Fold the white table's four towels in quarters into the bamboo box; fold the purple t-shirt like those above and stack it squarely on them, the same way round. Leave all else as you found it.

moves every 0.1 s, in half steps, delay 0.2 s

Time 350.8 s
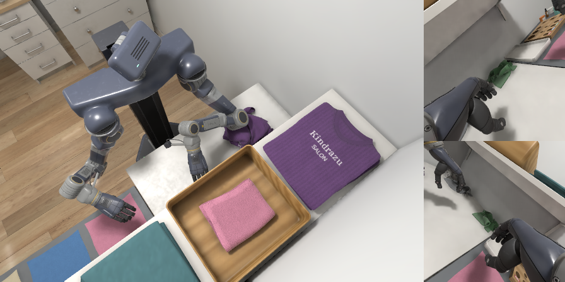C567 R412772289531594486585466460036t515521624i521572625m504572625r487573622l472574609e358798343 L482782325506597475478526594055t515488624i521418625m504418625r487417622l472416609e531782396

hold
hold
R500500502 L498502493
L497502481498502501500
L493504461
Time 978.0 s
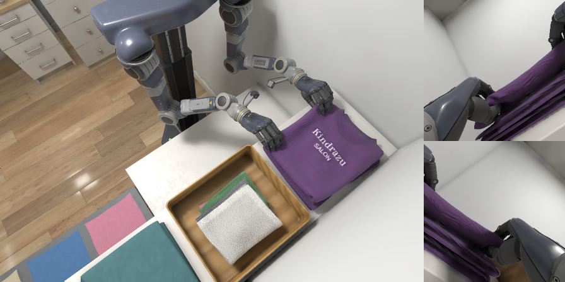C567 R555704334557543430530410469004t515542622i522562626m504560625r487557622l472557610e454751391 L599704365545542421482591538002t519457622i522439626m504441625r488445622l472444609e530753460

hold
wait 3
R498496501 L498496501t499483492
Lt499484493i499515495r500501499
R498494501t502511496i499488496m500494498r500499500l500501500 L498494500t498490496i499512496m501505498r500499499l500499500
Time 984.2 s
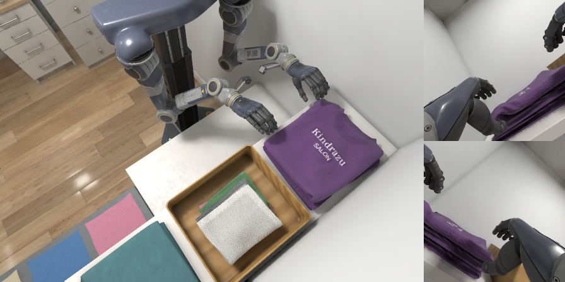C567 R548699346556546431531411466066t515506625i521587625m504587625r487588622l472590609e452751394 L591699376544546423479589541066t515494624i521413625m504413625r487413622l472410609e524753464

hold
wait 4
R498492501e499494494 L498492501e502494499
R498480501e499482494 L498480501e502482499
R498468501e500468498 L498468501e502468500
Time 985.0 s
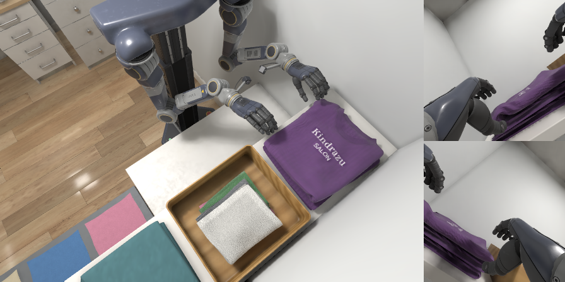C567 R548699346556546431532411467066t515506625i521587625m504587625r487588622l472590609e452751393 L591699376544546423479589541066t515494624i521413625m504413625r487413622l472410609e524753463

R498458501e502460499 L498458501e505460497
R498448501e509456496 L498448501e510460492
R498452501e507458498 L496452501e508460494
R498458501e500460498 L498458501e502460499
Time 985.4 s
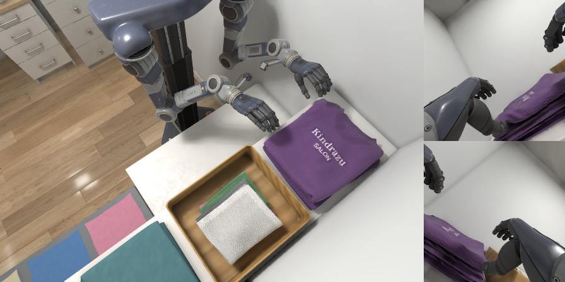C567 R548691346556546431531411467066t515506625i521587625m504587625r487588622l472590609e453743392 L591691376544546423479589541066t515494624i521413625m504413625r487413622l472410609e525745463

R498460501e498460500 L498460501e500460500
R498460501e500460502 L498460501e500460500
R498462501e500460502 L498460501e500460500
R498460501e500460500 L498458501e502460499
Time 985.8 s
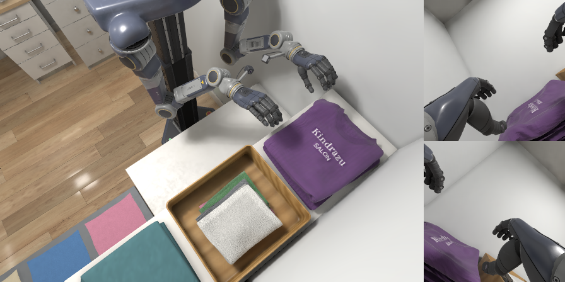C567 R548681346556546431531411467066t515506625i521587625m504587625r487588622l472590609e453734392 L591681376544546423479589541066t515494624i521413625m504413625r487413622l472410609e525736463

R498458501e500460498 L498458501e502460499
R498460501e500460500 L498460501e500460500
R496460501e498460500 L498460501e500460500
R496462501e498460501 L496462501e498460501
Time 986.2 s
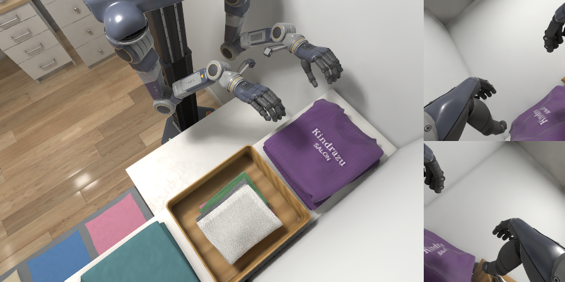C567 R548672346556546431532411467066t515506625i521587625m504587625r487588622l472590609e453725392 L591672376544546423479589541066t515494624i521413625m504413625r487413622l472410609e526727463

R498472501e491462504 L496472501e490460506
R498486501e493476504 L498484501e492474506
hold
hold
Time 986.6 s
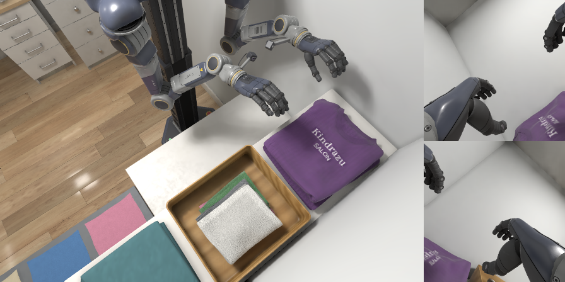C567 R548665346556546431531411467066t515506625i521587625m504587625r487588622l472590609e451717393 L591665376544546423479589541066t515494624i521413625m504413625r487413622l472410609e524719464

hold
L498498501
hold
Lt506497501i500495500m500498500
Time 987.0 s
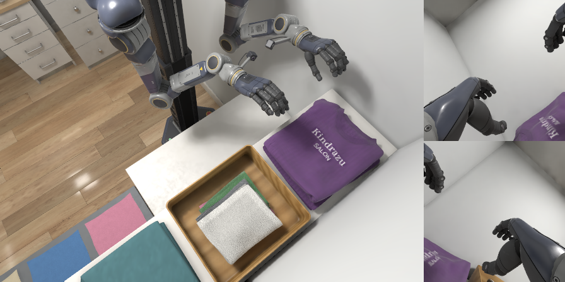C567 R548665346556546431532411467066t515506625i521587625m504587625r487588622l472590609e452718393 L591665376544546423479589541066t515494624i521413625m504413625r487413622l472410609e524719464

Lt532480499i502480496m500489501r500494500l500499500
Lt552455486i504462487m500470500r499483498l497492497
R498498501 Lt548434467i505455476m501452489r497461490l493484492
Lt516427455i504467478m501449477r496457483l490473482
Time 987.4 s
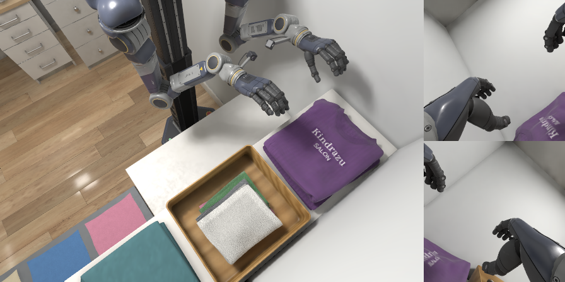C567 R548665346556546431531411467066t515506625i521587625m504587625r487588622l472590609e452718393 L591665376544546423479589541064t547475623i523392621m504399627r487406622l472408608e524719464

Lt487443462m501466478r497468483l491475480
Lt486471479i501493493m500486489l494483485
Lt488488492m500495495r499491491l498494493
Lt494496498i500498498r499493493l499498497
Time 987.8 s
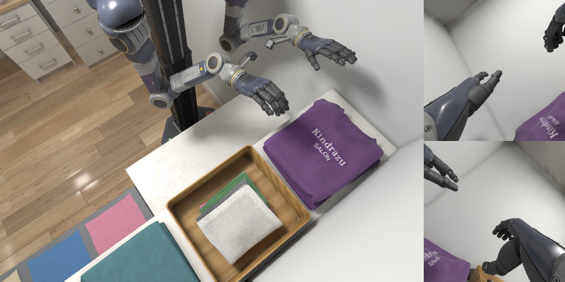C567 R548665346556546431531411467066t515506625i521587625m504587625r487588622l472590609e452718393 L591665376544546423479589541031t561400576i527359599m504349604r483362604l461380589e524719464

Rt507503501i500504500m500501500 Lt495498500r499495495l499498497
Rt534522498i501520496m500511501r500505500l500501500
Rt553547484i503538487m500535497r499515499l498506498
Rt547567466i505546476m500555484r497538490l493520490
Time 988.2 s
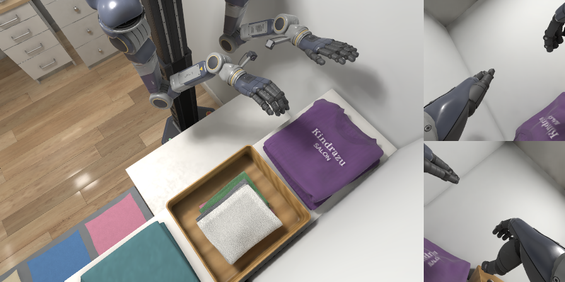C567 R548665346556546431531411467066t526511626i521594625m504591626r487589622l472590609e452718393 L591665376544546423479589541029t555396574i527357597m504347602r482355597l460377585e524719464

Rt513573455i504534477m501546481r496543483l490528482
Rt489554464m501526484r497532483l491523482
Rt483528481i501507493m501510491r498515489
Rt489509496m500507493r499509491
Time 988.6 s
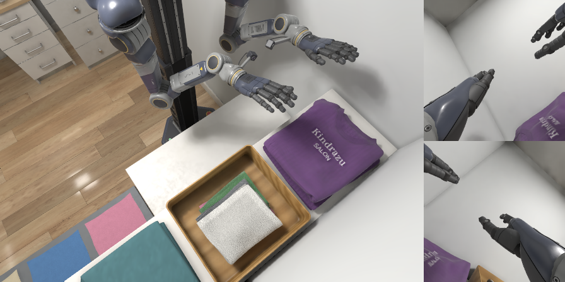C567 R548665346556546431531411467036t569593580i526641600m504647609r483635607l463616593e452718393 L591665376544546423479589541029t555396574i527357597m504347602r482355597l460377585e524719464

Rt493504499m500504495r499507493l499504496
R500502498502500500500t496502499l499504496 L498502501502500500500
R506506493503500503500i500500499 L498506501503500503500
R513512482507502506500l500500499 L500514500507498504500
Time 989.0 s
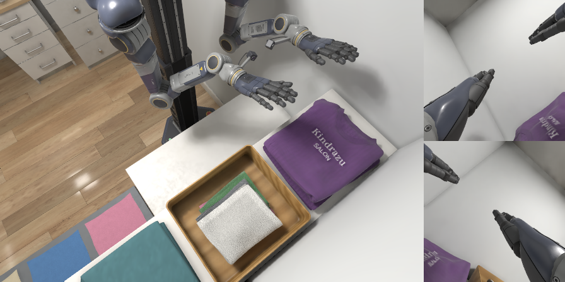C567 R548665345556546432532411466030t556604575i527644597m505653602r482644598l461620589e452717393 L591665376544546423479589541029t555396574i527357597m504347602r482355597l460377585e524719464

R521520472514502510500i500500499l500500499 L501526496513496507500
R530528462518502513500l499502497 L501534494516496510500
R536532455519504513500 L501540494518498513500
R539534452521504513500i500500501 L501544494519498513500
